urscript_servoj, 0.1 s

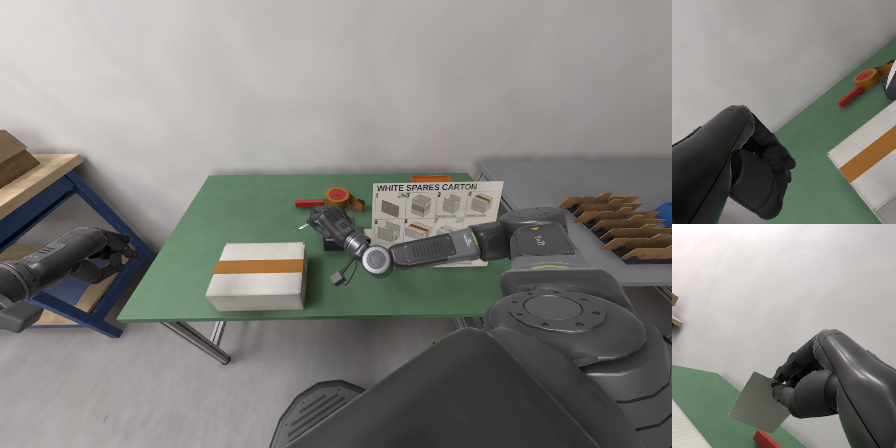R joints 46 63 -86 120 122 51 -58, 482 -184 233, 79 27 -55, 54 10 83, 0, tips 15 43 123, 22 52 126, 3 53 125, -12 46 120, -27 49 109. L joints 74 71 -78 115 79 -26 9, 487 204 312, 31 -31 -90, -71 55 -43, 0, tips 21 -44 80, 17 -47 124, 6 -44 74, -10 -40 66, -22 -39 59. Torso joints 379. Base. Head -28 46. Camera 62 -37 692, 61 -32 -73, -47 -88 0
servoj([0.8012, 1.0937, -1.4988, 2.0916, 2.1329, 0.8954, -1.0084]) # right
rq_move(255) # right
set_thumb([0.015, 0.043, 0.123]) # right
set_index([0.022, 0.052, 0.126]) # right
set_middle([0.003, 0.053, 0.125]) # right
set_ring([-0.012, 0.046, 0.120]) # right
set_little([-0.027, 0.049, 0.109]) # right
servoj([1.2865, 1.2468, -1.3641, 2.0133, 1.3711, -0.4561, 0.1596]) # left
rq_move(255) # left
set_thumb([0.021, -0.044, 0.080]) # left
set_index([0.017, -0.047, 0.124]) # left
set_middle([0.006, -0.044, 0.074]) # left
set_ring([-0.010, -0.040, 0.066]) # left
set_little([-0.022, -0.039, 0.059]) # left
set_torso([0.379])
set_base([0.000, 0.000, 0.0000])
set_head([-0.4873, 0.8111])

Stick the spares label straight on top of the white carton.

servoj([0.8328, 1.0798, -1.5103, 2.0514, 1.9934, 0.7374, -0.8497]) # right
set_thumb([0.020, 0.074, 0.106]) # right
set_index([0.019, 0.030, 0.115]) # right
set_middle([0.005, 0.042, 0.120]) # right
set_ring([-0.011, 0.045, 0.120]) # right
servoj([1.1801, 1.1728, -1.3262, 1.8813, 1.8674, -0.3900, -0.4653]) # left
set_thumb([0.022, -0.044, 0.081]) # left
set_index([0.017, -0.048, 0.125]) # left
set_ring([-0.010, -0.040, 0.067]) # left
set_torso([0.380])
set_base([0.000, 0.000, 0.0001])
